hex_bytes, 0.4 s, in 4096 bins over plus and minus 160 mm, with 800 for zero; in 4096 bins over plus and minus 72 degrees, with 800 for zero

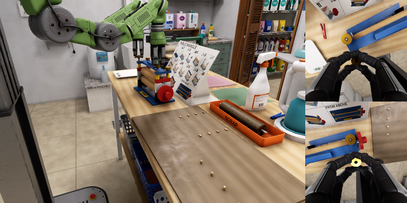R 22 235 969, 1 100 0, 20 0 -98, 0, tips 19 -5 146, 18 2 146, -18 5 147, -18 -1 145. L -83 237 1197, 0 100 0, -4 0 -100, 0, tips 19 3 145, 18 -3 145, -18 -2 145, -18 4 146. Base. Camera 443, -1 40 91, 100 1 0

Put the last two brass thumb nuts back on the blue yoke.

7F780289F800800800FFF8008008008008008008008008008008008008017F98A3800800800FFF800800800800800800800800800800800800800800800
